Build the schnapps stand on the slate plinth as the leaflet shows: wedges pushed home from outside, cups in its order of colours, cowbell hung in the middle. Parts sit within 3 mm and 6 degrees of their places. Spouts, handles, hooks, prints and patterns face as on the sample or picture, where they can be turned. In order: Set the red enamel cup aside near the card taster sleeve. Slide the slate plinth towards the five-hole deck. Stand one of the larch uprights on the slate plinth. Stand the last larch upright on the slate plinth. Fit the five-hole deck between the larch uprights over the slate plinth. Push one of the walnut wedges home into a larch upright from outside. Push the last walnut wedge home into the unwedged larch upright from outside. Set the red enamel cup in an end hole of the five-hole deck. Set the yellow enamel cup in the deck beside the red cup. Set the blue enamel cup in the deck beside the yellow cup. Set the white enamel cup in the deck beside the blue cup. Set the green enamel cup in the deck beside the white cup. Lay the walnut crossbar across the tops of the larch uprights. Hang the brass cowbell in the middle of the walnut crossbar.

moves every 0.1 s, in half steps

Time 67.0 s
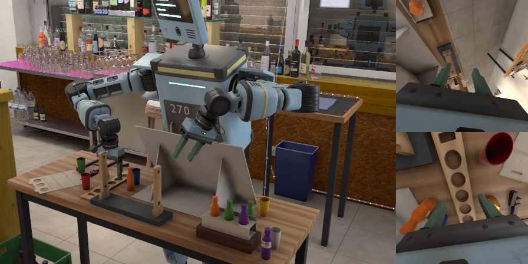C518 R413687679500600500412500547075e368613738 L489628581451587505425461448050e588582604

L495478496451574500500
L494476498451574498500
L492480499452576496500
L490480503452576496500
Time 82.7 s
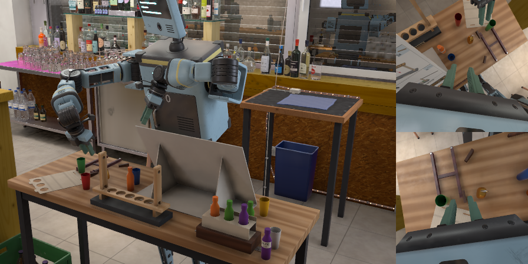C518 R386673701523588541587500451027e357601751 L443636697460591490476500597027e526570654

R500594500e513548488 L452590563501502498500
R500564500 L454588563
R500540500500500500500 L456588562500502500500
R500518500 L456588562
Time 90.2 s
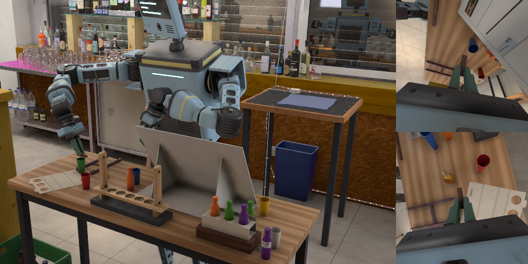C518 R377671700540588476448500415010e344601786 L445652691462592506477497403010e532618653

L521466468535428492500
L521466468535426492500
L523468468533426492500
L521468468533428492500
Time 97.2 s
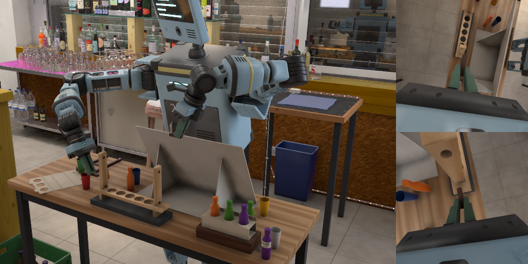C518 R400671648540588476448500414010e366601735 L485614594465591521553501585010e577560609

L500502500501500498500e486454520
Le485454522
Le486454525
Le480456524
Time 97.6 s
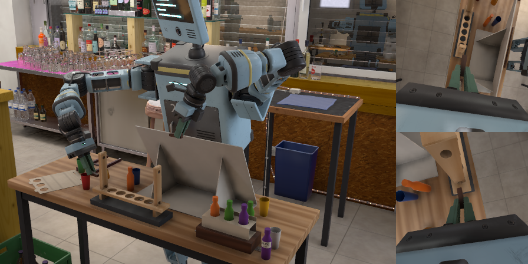C518 R400671648540589476448500414010e366601735 L485614594466591521553500585010e574551614

L499500502e479456526
Le484470519
hold
hold
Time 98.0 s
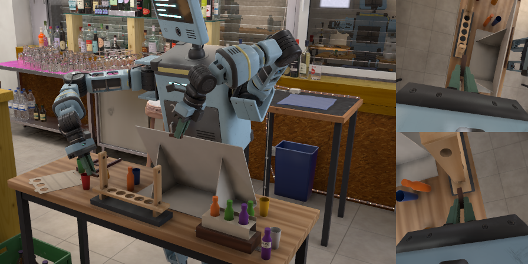C518 R400671649540588476448500414010e366601735 L485614594465591521553500585010e570544617

hold
hold
R502490501 L499490497
R506484500 L496480494e501504496
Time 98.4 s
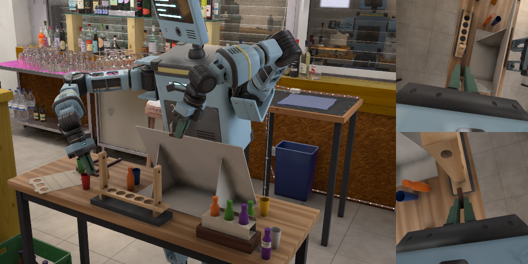C518 R400670648540588476448500414010e366601735 L485613594466591521553500585010e570544618

R512494498 L483482483e489516485
R517514496 L469498469e473526476
R510526491503500499500 L460528461e463546464
R500524489 L457550462e466564456
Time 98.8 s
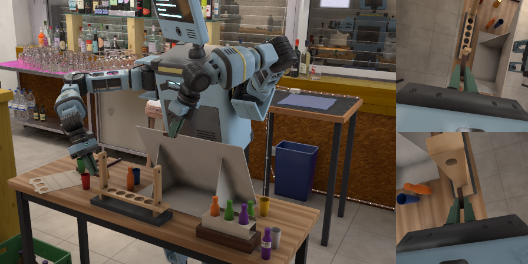C518 R403672647540589476448500414010e367602733 L480613588466592521553500585010e565550612

R498516493 L469576475e482576454
L483590489e494572465
L498604506
L504598517
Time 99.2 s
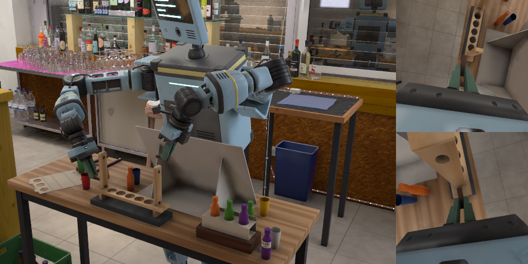C518 R403673646540589476448500414010e367602732 L475632585466592521553500585010e563565605

L512608524e510548485
L513604527e515554484
L514600529
L517602534e509552488
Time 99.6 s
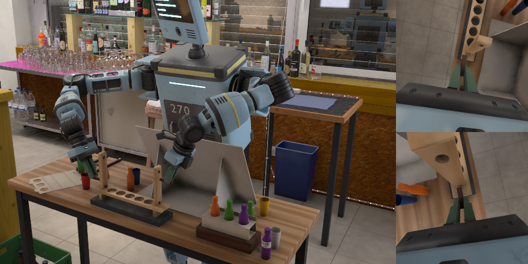C518 R403674647540589477448501414010e367603732 L478656591466592521553500585010e564576601

L508588533e504548491
L500580532e490540492
L492558525
L490530513
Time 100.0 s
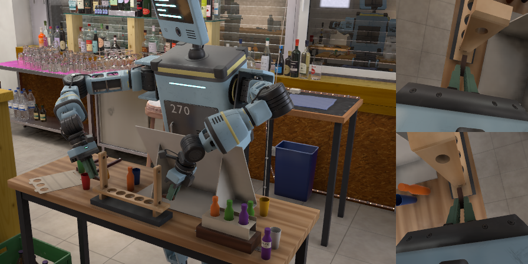C518 R403674647540589477448501414010e367603732 L478673598466592521553500585010e563584600

L493512506
hold
hold
R500500500
L500500500
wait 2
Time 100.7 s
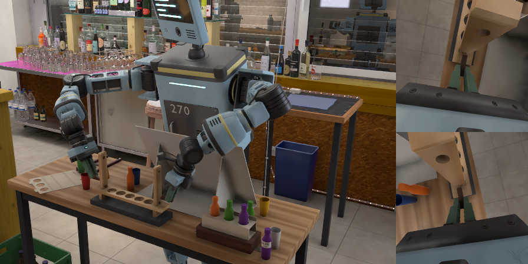C518 R403674647540589477448501414010e367603732 L478674599466592521553500585010e562585600

Le493492502
Le486478503
L500500500e479468505
Le476468506
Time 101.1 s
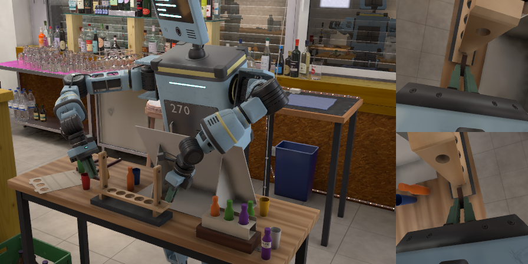C518 R403674647540589477448501414010e367602732 L478674598466592521553500585010e559581600

Le478468506
L500500500
hold
hold
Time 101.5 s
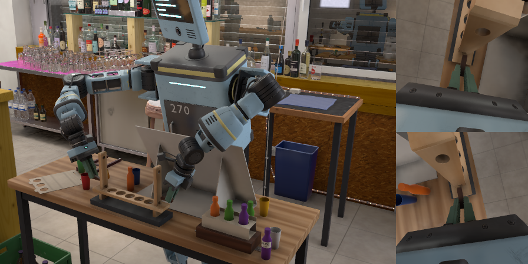C518 R403674647540589477448501414010e367602732 L478674599466592521553500585010e556577601

R500504500498502499500 L500504500499496502500
R501512503498506499500 L499512502501492503500e508512497
R501520503497512497500 L501520503501488503500e513524494
R501524503498516495500 L503526503503486503500e515526495
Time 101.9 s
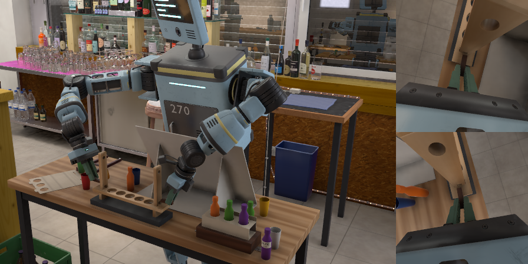C518 R403677647540587473443500418010e367604733 L478678599463591519547501588010e557580600

R502522501497514497500 L501522503502486505500e512520498
R504518501499510497500 L500518504501490503500e507516498
R504510500 L497510503500494500500e501512498
R505504498 L494504504500498500500e501510498
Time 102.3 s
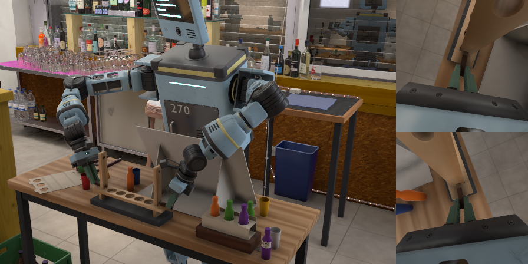C518 R403680647540587470438501422010e367605734 L478681600461590517541500591010e559583600

R506500496 Le503508499
R504498495 L497498501
hold
L497500501
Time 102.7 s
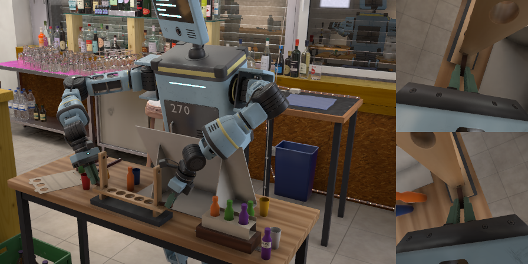C518 R404680646540587470438501422010e367605733 L477681600460590517541501591010e559584600

hold
hold
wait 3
R503500499 Le507512498
R505500498499500502500 L497500501
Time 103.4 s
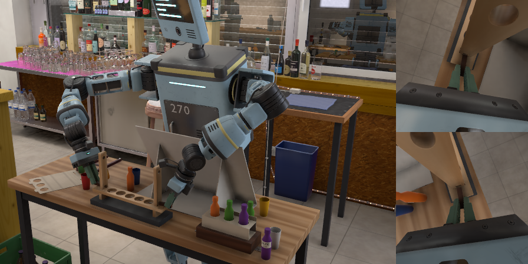C518 R404680646540587470438501422010e367605733 L476681600460590517541501591010e560585600

R505500498 Le507514498
R503500499 L497498503
R503500499 L499500504502502501500
R503500499500498500500 L497500503
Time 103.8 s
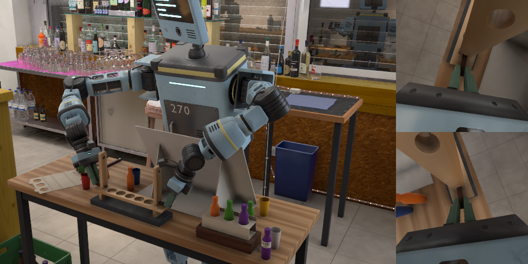C518 R405680646539587469438500422010e367605733 L476681601460590518542500591010e561587599

R503500499500494500500 L497502501500504500500
R503500499500494500500 L497500501500506500500
R503500497500492500500 L495500502500510500500
R505502493499490497500 L493500502499510502500
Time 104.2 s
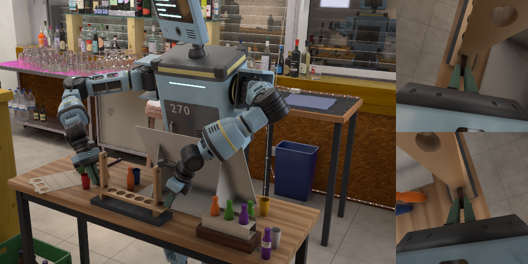C518 R405680646540587471442500419010e367605732 L476681601461590520546500589010e560588599

R508502490499488497500 L488500502501510503500
R511502489499490497500 L486500503501510503500
R515502489499494497500 L488502504501508503500
R517504489497496497500 L487502506
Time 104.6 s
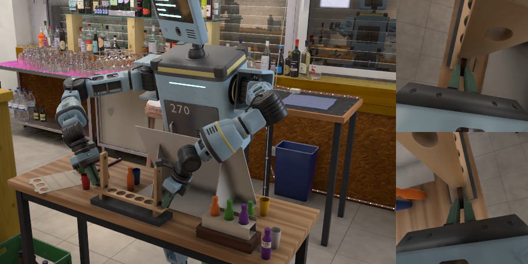C518 R405680645542587474447500415010e368606730 L474681601463590522552500585010e559590599

R520504488 L489502506
L489502506
R520502488 L491502505503500503500
hold
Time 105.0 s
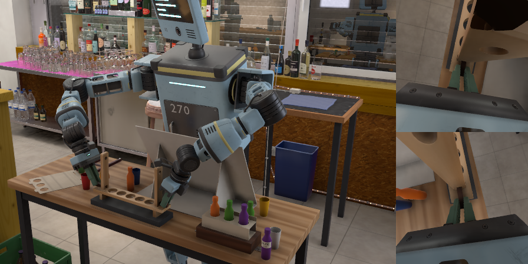C518 R406680645542587474448500415010e368607729 L473681601463590522552500585010e558590599

hold
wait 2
R516500491497502497500 L497502503
R514500492497504497500 L497502501
R510500497497508497500 L499500502
